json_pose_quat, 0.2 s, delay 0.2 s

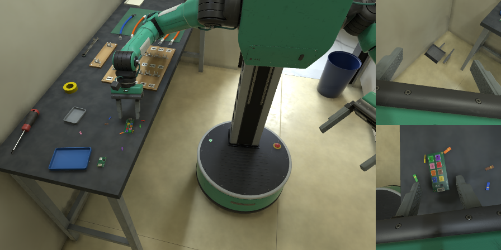R 303 -544 888, 43 2 -90, 6 -100 0, 56. L 610 58 1193, 44 -72 -53, -88 -45 -12, 110. Camera 1005 -245 1679, -65 -7 -76, -10 99 0
{"right": {"position": [0.303, -0.544, 0.888], "rotation": [0.006, -0.975, -0.028, -0.219], "gripper": 0.056}, "left": {"position": [0.610, 0.058, 1.193], "rotation": [0.206, 0.732, -0.481, 0.437], "gripper": 0.110}}

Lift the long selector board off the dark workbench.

{"right": {"position": [0.303, -0.545, 0.885]}, "left": {"position": [0.610, 0.058, 1.192], "rotation": [0.206, 0.731, -0.481, 0.438]}}
